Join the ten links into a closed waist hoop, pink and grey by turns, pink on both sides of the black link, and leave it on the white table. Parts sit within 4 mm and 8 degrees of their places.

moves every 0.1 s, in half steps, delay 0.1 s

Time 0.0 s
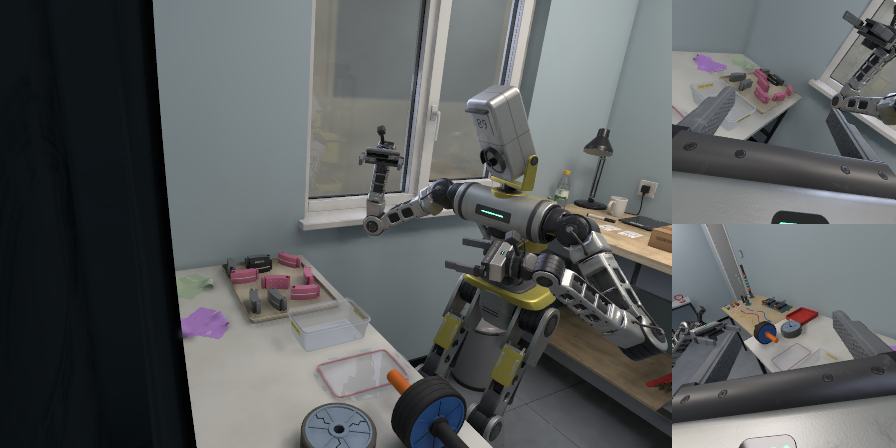C518 R535559578482507402402496518110e544627640 L581599503418507558555478581110e686633467

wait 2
R505500497502498501500
R511498491508496503500
R517498487512494502500
R525500483516492503500
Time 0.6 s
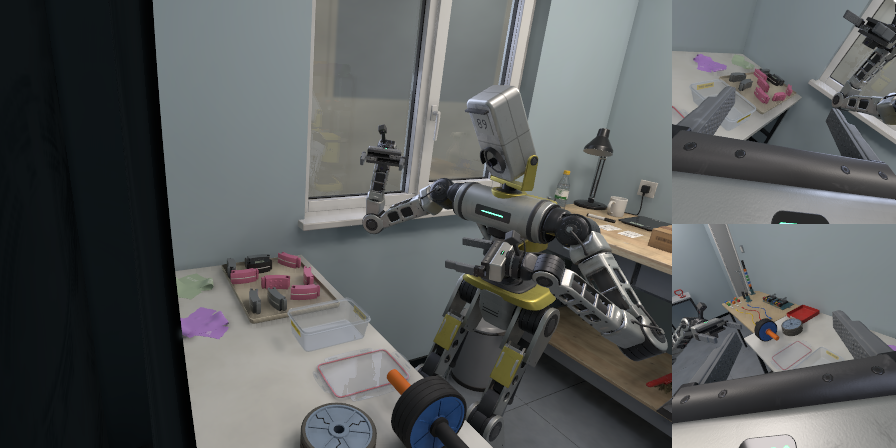C518 R537559577484512402401494515110e543624642 L581599503419507558555478581110e686633467

R532502481520490503500
R534506480525488502500
R535512482529490501500
R535518484532492498500
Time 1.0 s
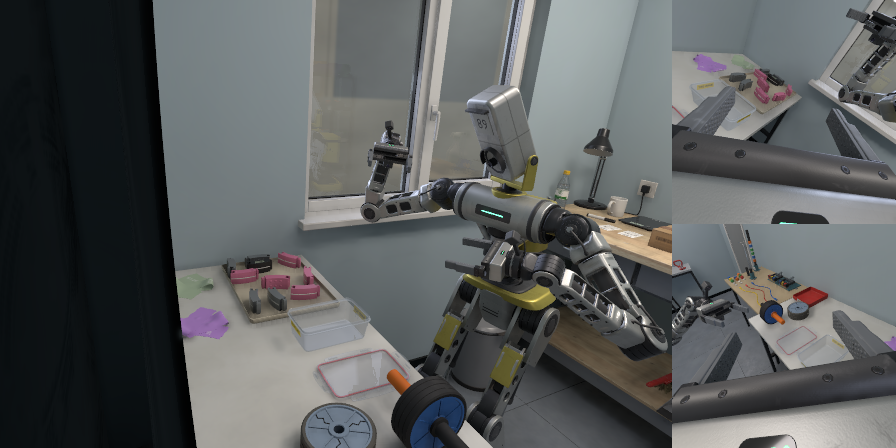C518 R544561573491529405401490506110e541612649 L580599503419507558555478581110e686633467

R534522488535494497500
R529526495536498493500
R525528502537504489500
R520530511536508487500
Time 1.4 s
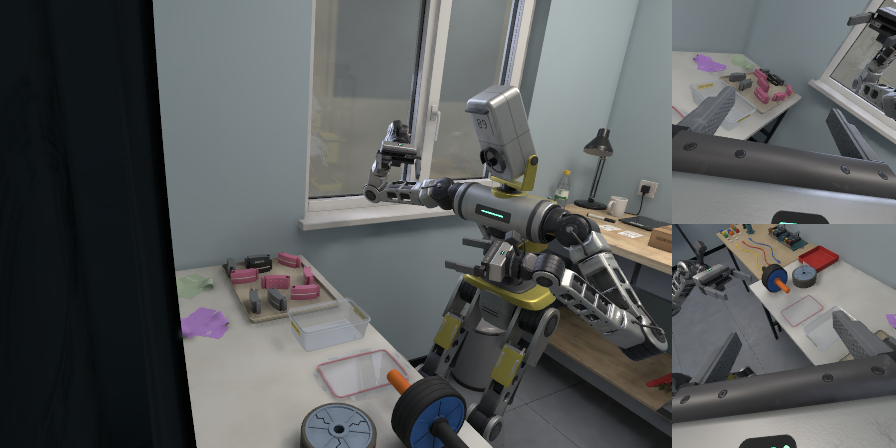C518 R551566571495554416400494503110e545593660 L580599503419507558555478581110e686633467

R517530518533512484500
R511528523532516481500e546430540
R508526526528520480500e558432540
R505520529524524478500e564436536
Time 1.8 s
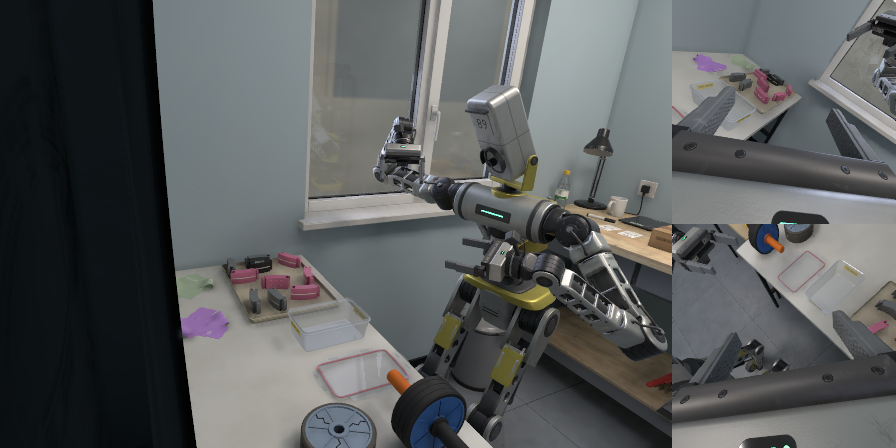C518 R554572576495573432401506515110e555578669 L581599503419507558555478581110e686633467

R504516533520526479500e568444531
R502514532515526480500e567454527
R503510530511524480500e566464524
R501506528508522482500e558470517
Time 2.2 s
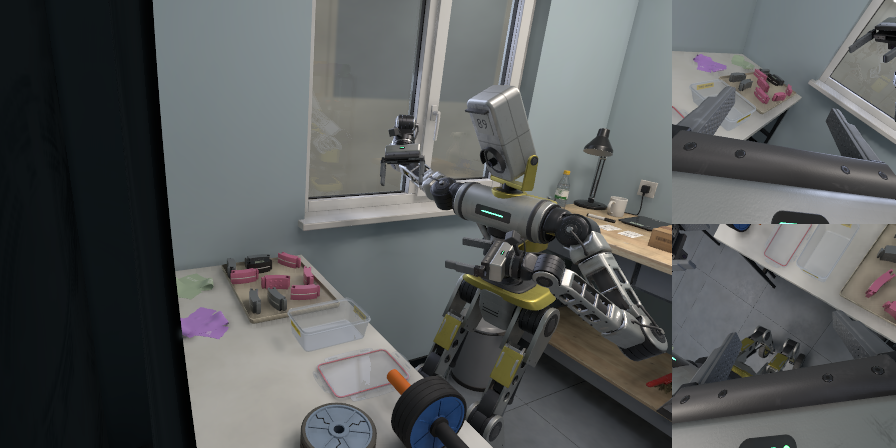C518 R554575582495581442408518534110e569568675 L581599503419507558555478581110e686633467

R501504523505520485500e551478513
R500504519502518488500e541486509
R502502513501514492500e530490506
R501500509501508496500e522490503
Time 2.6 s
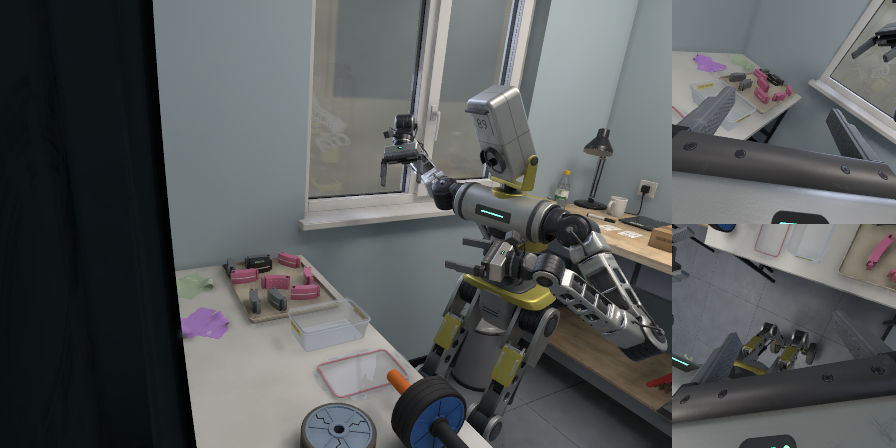C518 R555576587495583444415526547110e579564677 L581599503419507558555478581110e686633467

Re508496501
hold
hold
hold
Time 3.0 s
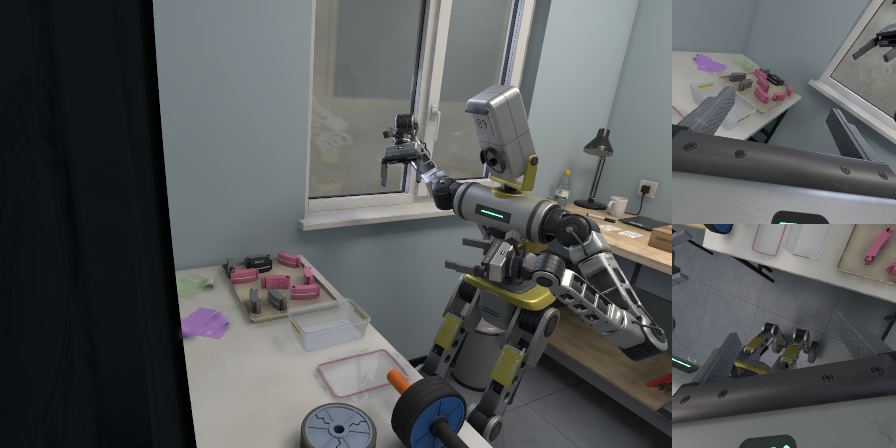C518 R555576587494583445416526548110e580564677 L581599503419507558555478581110e686633467

L499502502501500498500
L497504508502502494500
L497508514502506488500
L496514520502508482500e478494489
L494520523504508476500e473494487
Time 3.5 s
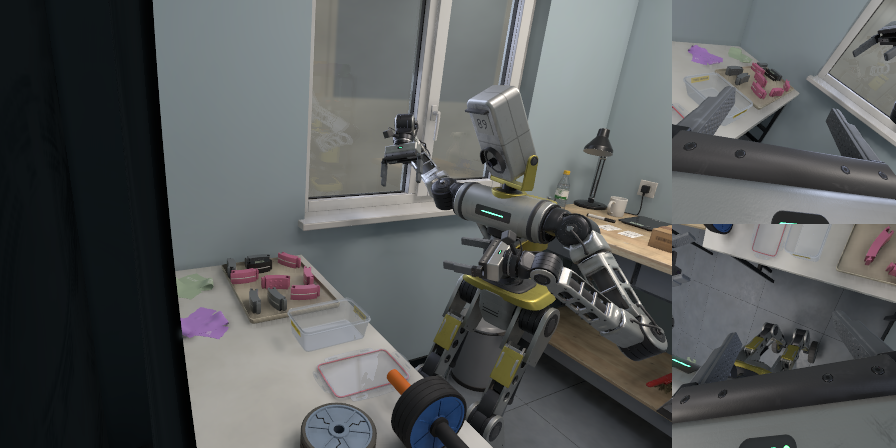C518 R555576587494583445416526548110e580564677 L580601506421513561556472578110e684632465

L493524527504506470500e468488483
L495528528501506465500
L496534526499504460500
L497540522498500455500
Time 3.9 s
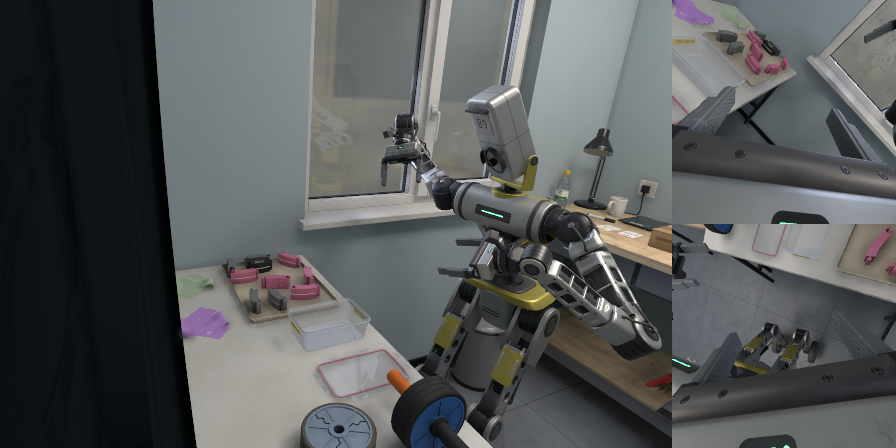C518 R555576587494583445416526548110e580564677 L579607512430531564550457575110e676628461

L497542516496494450500
L498544506491488446500e450458473
L501546496486482447500e454448472
L503546484484474448500e458444475
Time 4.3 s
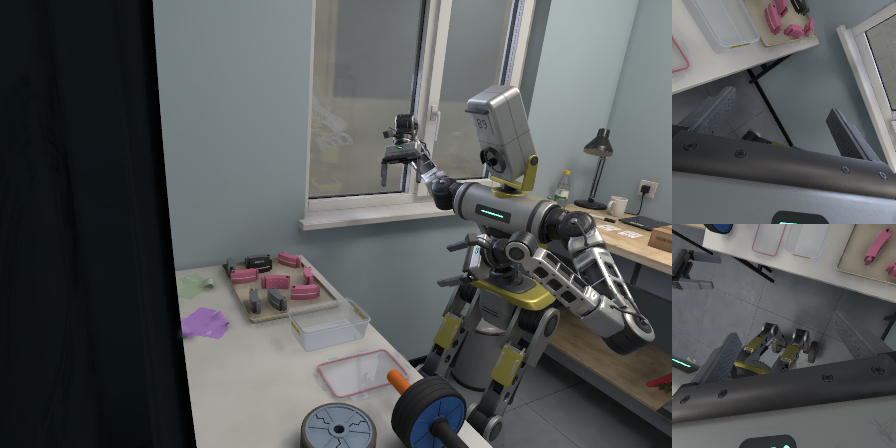C518 R555576587494583445416526548110e580564677 L578616513442560556525448582110e666620455

L504542470480464451500e461444479
L504536457475458454500e460438480
L506528445473452460500e463434484
L507520435471446467500e471434486
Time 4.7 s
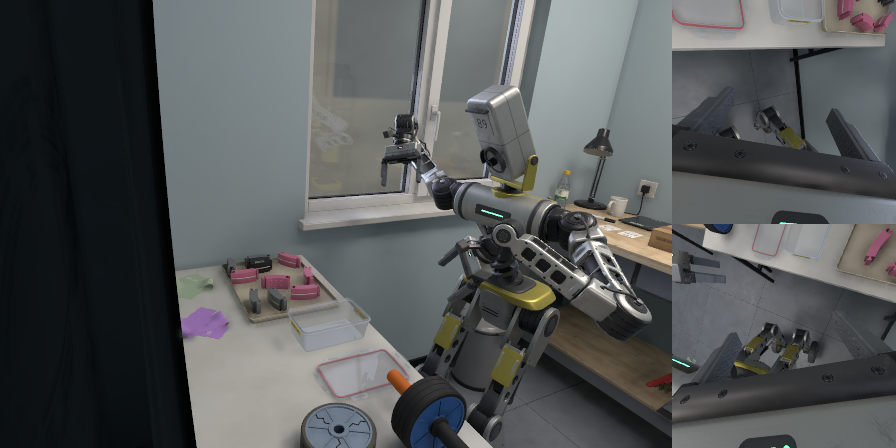C518 R555576587494583445416526548110e580564677 L579624505455585527482461590110e658607451

L509510429471442473500e473434491
L510498425471442480500e477434494
L510490425470442488500e482438496
L511482428470446494500e485440499
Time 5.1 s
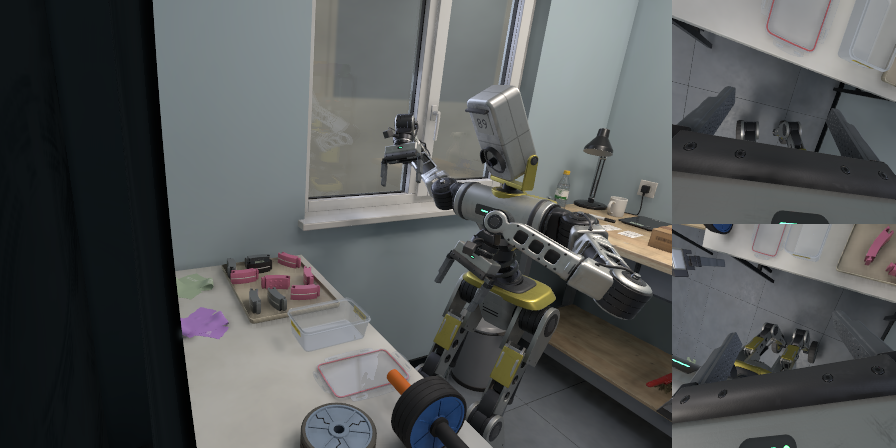C518 R555576587494583445416526548110e580564677 L581625489465593490440486579110e653593449

L512478432471450499500e489448501
L513476441474456502500e493456502
L512476451480462504500e497462501
L511478461484470505500e499470502
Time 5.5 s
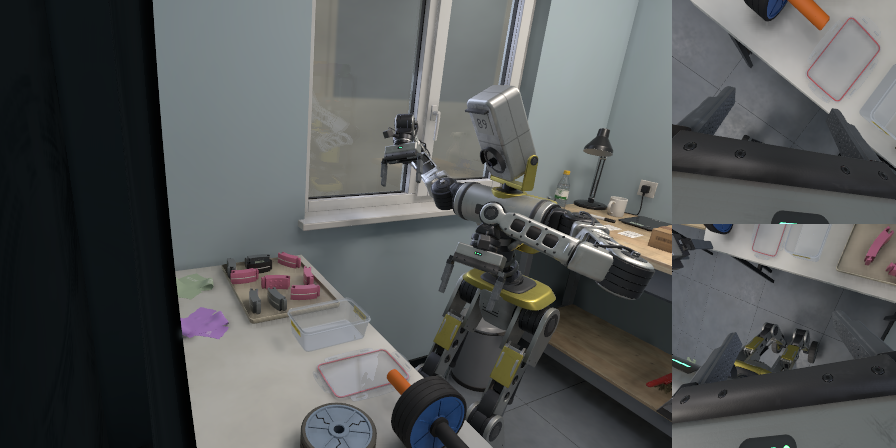C518 R555576587494583445416526548110e580564677 L584620476472588462417498556110e652583449

L508482471486478504500e497480501
L505488485491488501500e497486501
L502494494497494501500
hold
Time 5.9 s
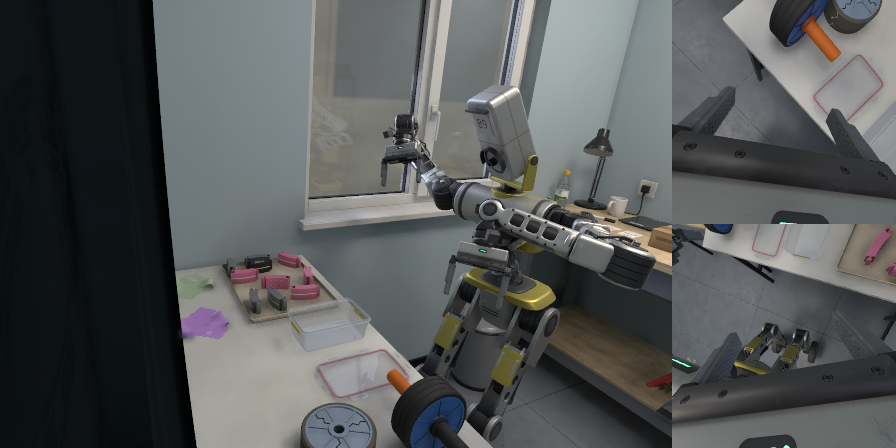C518 R555576587494583445416526548110e579564677 L585617472475585453411500546110e652580450

L500500500500500500500
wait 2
B501500498
B502500492
B505500484
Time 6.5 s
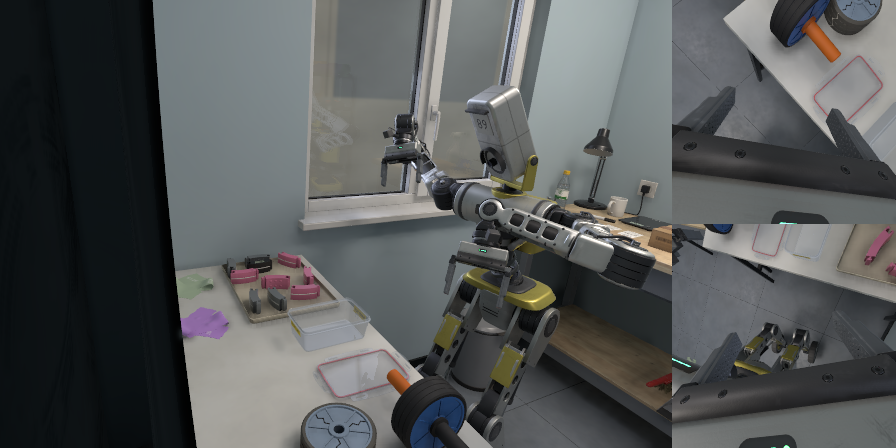C518 R555576587494583445416526548110e580564678 L585617472475585453412500547110e650580449

L498500499 B507500476
B509500469
B511499462
L499500502 B514499455
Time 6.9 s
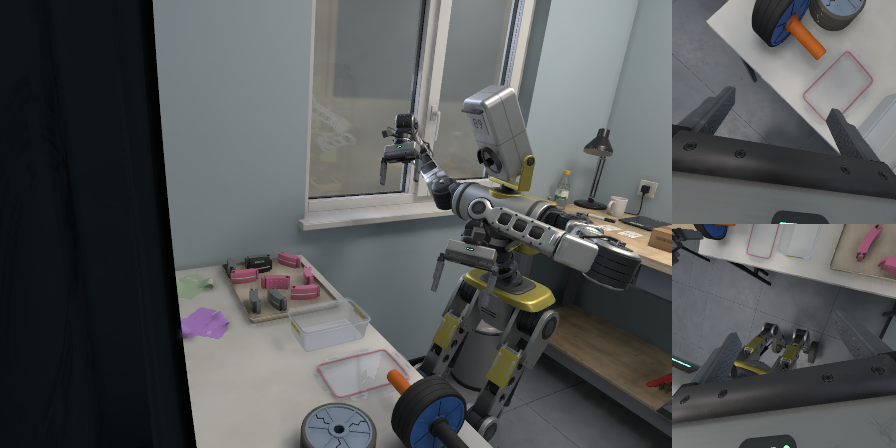C518 R553576592490583445420526554110e587564681 L574617475472585455416500554110e636580447

B516499449
B517500443
B518499437
R502500502 L500500500 B520499432
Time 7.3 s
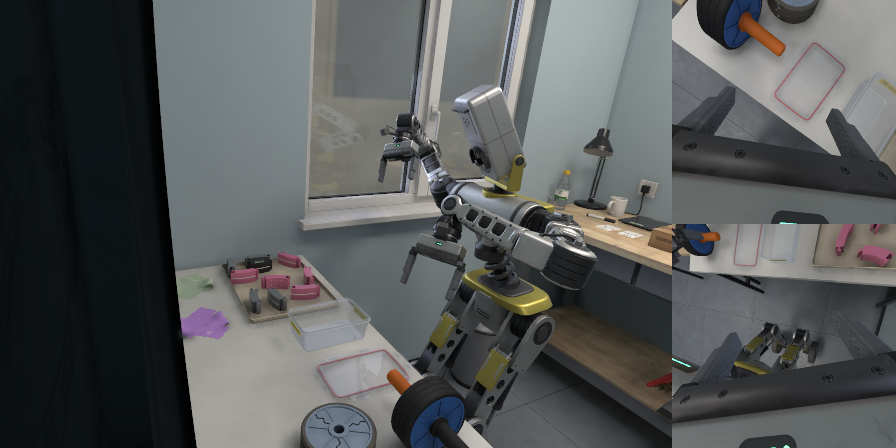C518 R552576602481583448430526566110e600564685 L553617483465585460425500566110e609580446

B521498428
L498500500 B522498425
B523498422
B524499419
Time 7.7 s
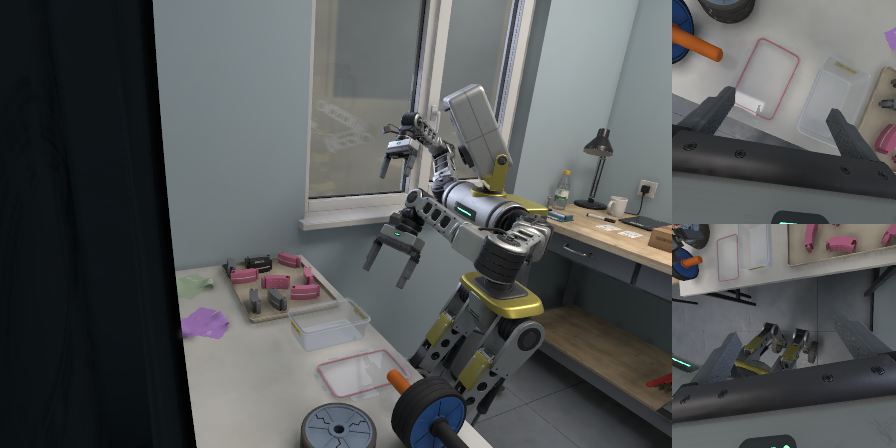C518 R553576617470583453446526580110e618564687 L528617500457585469441500581110e573580452

R500502500500502498500 B525499417
B525498416
R500500500500500500500 L501500502 B525498415
B525498415
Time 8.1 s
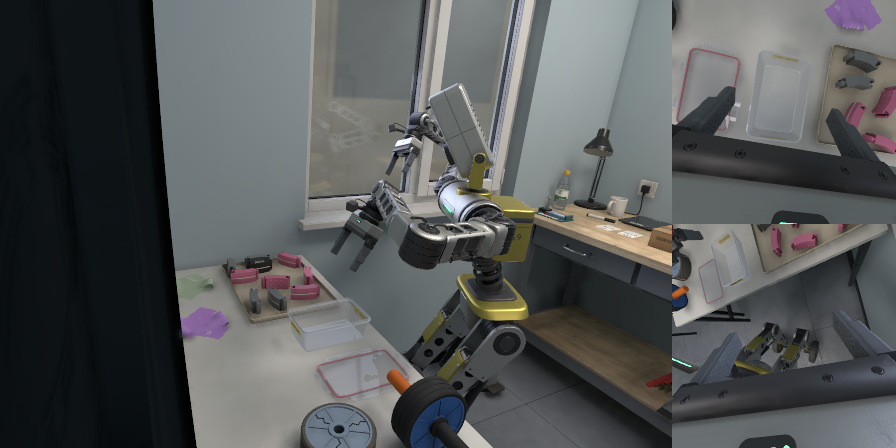C518 R557576633460583462469527591110e638564684 L504617525451585481463500593110e536580468

B525498417
B524498419
B523498421
R501500502 B523498424
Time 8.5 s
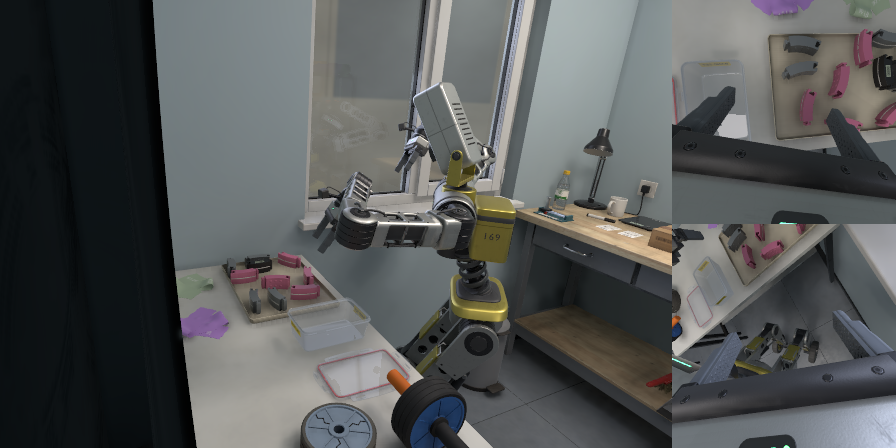C518 R565576647451583473492526596110e656564676 L487617556448585493488500599110e504580492

B522499428
B520499432
B518499437
R500500500 B517499442
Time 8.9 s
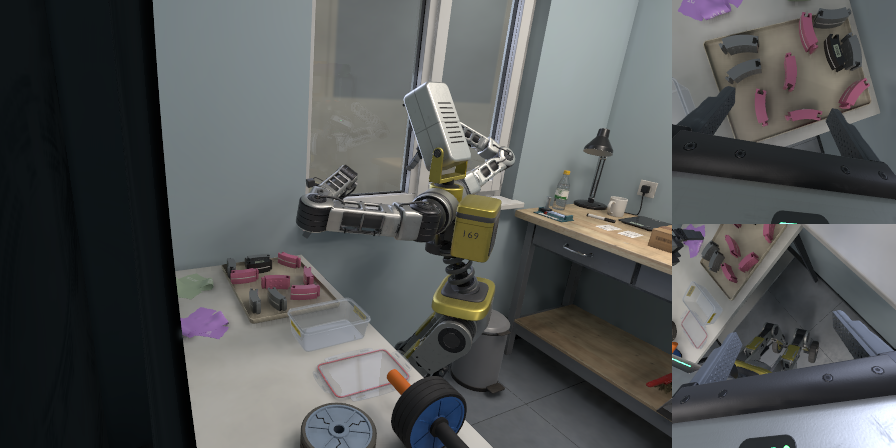C518 R575576657447583484512526596110e669564667 L479617585447585505509500600110e483580518

B515499448
L498500499 B514499454
B512500461
B509500468
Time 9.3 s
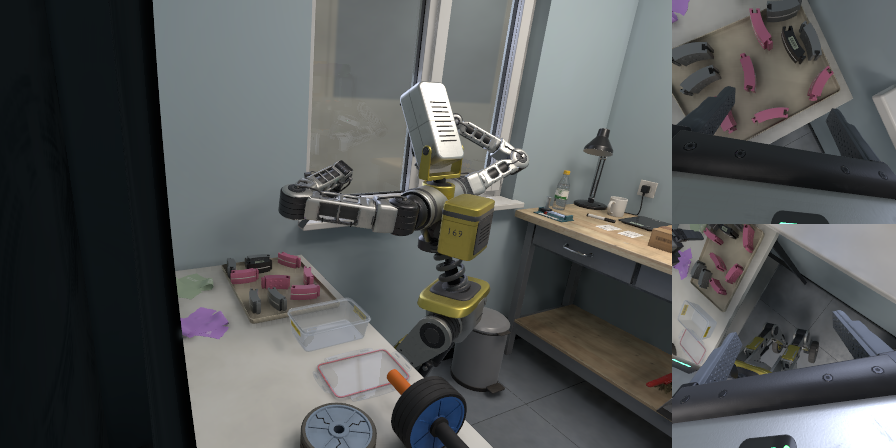C518 R583576663445583492527526593110e677564659 L478617606449585513524500597110e471580537

L499500497 B507500476
R501500498 B505500483
R498500499 B503500491
B502500500
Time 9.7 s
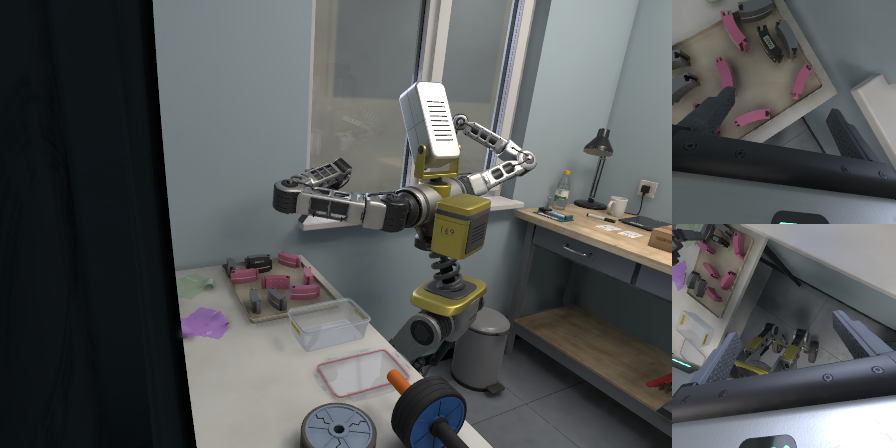C518 R586576665445583496533526591110e680564655 L478617615449585516530500595110e468580545

B504500514
B508500530
R497500501500498500500 L498502499 B513500545
L497502498 B517501557
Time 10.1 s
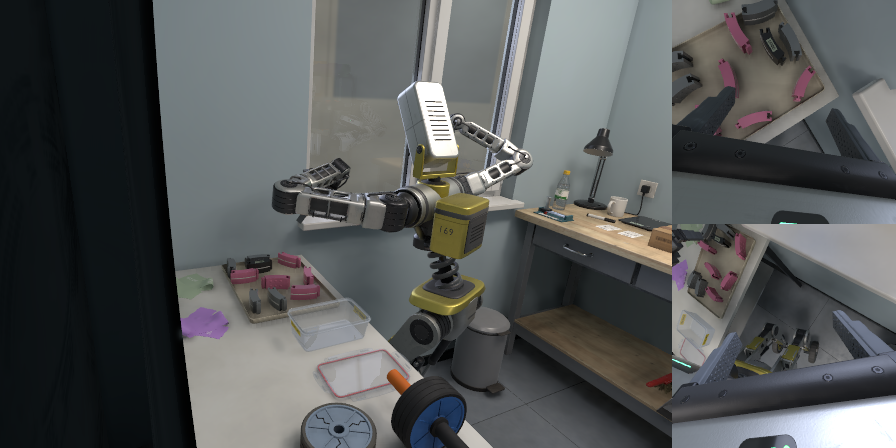C518 R580576666445583493527526592110e671564665 L474617610449585513525500597110e468580538

R497500501 B519501566
L498500499 B520501570
R498500499 B520501569
B519502565
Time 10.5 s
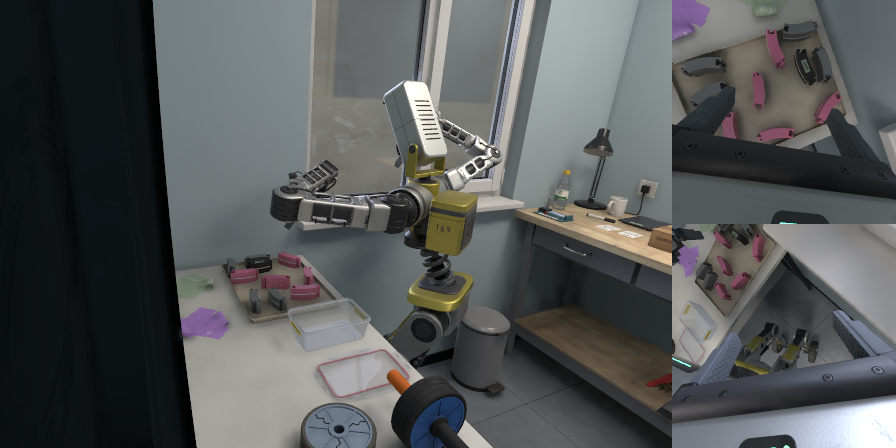C518 R555576667448583481508526596110e644564685 L463617591447585503505500600110e471580519

B516501556
B512501544
B508500529
R504500502 B503500513
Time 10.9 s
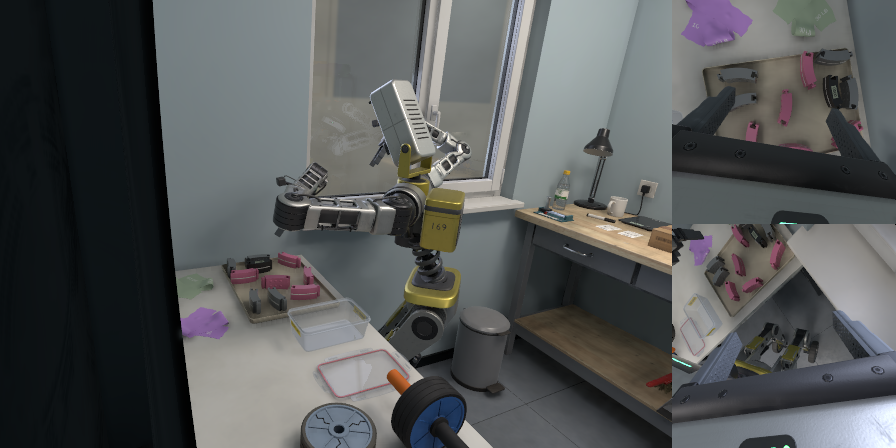C518 R536576665451583474493526596110e623564695 L456617575447585495490500599110e476580506

L501500502
hold
L501500502
hold
